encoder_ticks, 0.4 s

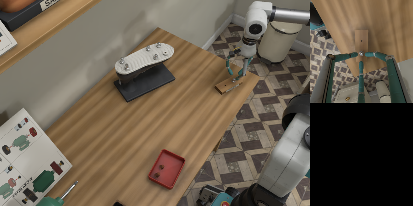R joints 94 92 -94 118 -92 86 -105, 365 -405 63, 0 0 -100, 67 -75 0, 28, tips 0 -20 199, 18 10 200, -18 10 200. Torso joints 296. Base. Camera 113 537 1071, 35 -47 -81, -78 -63 3
3117,3097,983,3396,999,3031,849,28,0,-20,199,18,10,200,-18,10,200,296,0,0,2048

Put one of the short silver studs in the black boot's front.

3102,3094,974,3393,988,3010,851,11,0,-12,197,7,4,196,-7,4,196,296,0,0,2048
